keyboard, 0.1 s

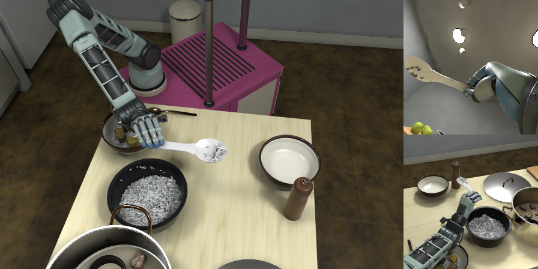R -119 682 502, 42 10 -90, 11 -99 -6, 0, tips 13 32 104, 16 45 105, 3 44 105, -11 42 102, -23 42 92. Camera 913, -2 79 61, 100 2 0

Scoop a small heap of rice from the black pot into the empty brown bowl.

> d18 w6
